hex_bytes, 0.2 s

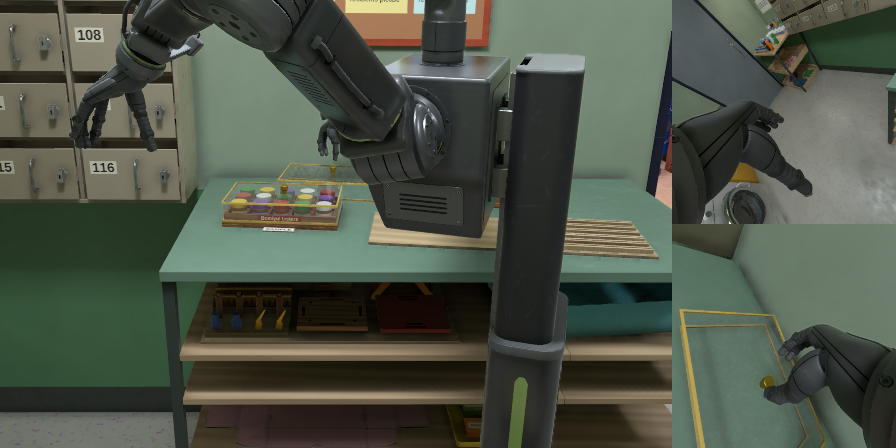R -14 478 1894, 1 100 -1, -49 1 87, 47, tips 12 9 105, 20 68 105, 6 69 105, -8 33 55, -18 32 50. L -302 232 981, 0 100 0, 95 0 -32, 81, tips 13 10 103, 18 -89 104, 3 -90 105, -11 -90 102, -24 -88 86. Base. Camera 581, 0 34 94, 100 -1 0

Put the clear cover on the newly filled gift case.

7ED7F87FF8008008006B880080080080080080080080080080080080080080080080C8177F58008008000008008008008008008008008008008008008008008008007F77FD800
